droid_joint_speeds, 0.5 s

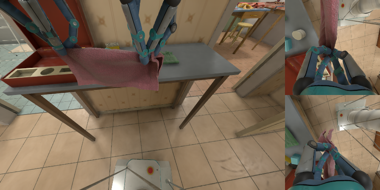R joints 83 23 -71 111 85 -93 -25, 318 -2 990, 0 1 -100, -62 79 1, 7, tips 0 -14 118, -6 0 122, 0 6 128, -20 0 120. L joints 91 59 -88 128 -87 74 -55, 342 176 991, 0 0 -100, -78 -62 0, 7, tips 0 6 125, 13 0 118, 0 -14 119, 0 0 125. Torso joints 486. Base. Head 2 50. Camera 151 3 1075, 64 2 -77, 3 -100 0

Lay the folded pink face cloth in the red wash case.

[0.00, -0.01, 0.00, 0.01, 0.00, 0.00, 0.01, 1.00, 0.000, 0.000, 0.000, 0.000, 0.000, 0.000, 0.000, 0.000, 0.000, 0.000, 0.000, 0.000, 0.00, 0.01, 0.00, 0.02, 0.00, 0.00, 0.01, 1.00, 0.000, 0.000, 0.000, 0.000, 0.000, 0.000, 0.000, 0.000, 0.000, 0.000, 0.000, 0.000, 0.000, 0.267, 0.009, 0.370, 0.00, 0.00]
